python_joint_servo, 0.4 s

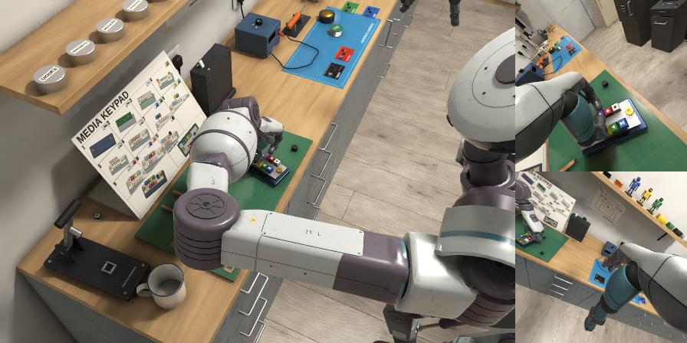R joints 102 132 -48 130 111 -70 12, 327 -561 405, 0 0 -100, 100 -9 0, 119, tips 21 -14 152, 30 130 154, 6 130 155. L joints 119 18 -105 94 108 -47 -33, 637 -169 52, 2 9 -100, 18 98 10, 3, tips 24 -40 134, 27 -72 136, 9 -55 82. Torso joints 446. Camera 262 696 1097, 27 -58 -77, -90 -43 1
right.servo_j([1.777, 2.295, -0.836, 2.272, 1.937, -1.218, 0.209])
right.gripper.move(0.119)
right.move_thumb(0.021, -0.014, 0.152)
right.move_index(0.030, 0.130, 0.154)
right.move_middle(0.006, 0.130, 0.155)
left.servo_j([2.070, 0.311, -1.838, 1.642, 1.889, -0.829, -0.582])
left.gripper.move(0.003)
left.move_thumb(0.024, -0.040, 0.134)
left.move_index(0.027, -0.072, 0.136)
left.move_middle(0.009, -0.055, 0.082)
torso.move(0.446)

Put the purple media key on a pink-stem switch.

left.servo_j([2.066, 0.311, -1.838, 1.642, 1.885, -0.826, -0.582])
left.gripper.move(0.000)
left.move_thumb(0.025, -0.044, 0.132)
left.move_index(0.028, -0.068, 0.134)
left.move_middle(0.009, -0.054, 0.082)
